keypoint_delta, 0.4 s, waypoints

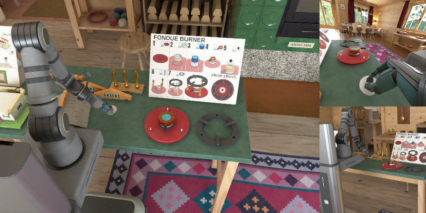R -244 856 778, 48 81 33, 56 0 -83, 5, tips 13 27 104, 13 52 105, 6 38 53. Base. Camera 936, -2 74 67, 100 3 0

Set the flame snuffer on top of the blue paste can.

R672466495512500487503500493t501510497i501490497m500500500
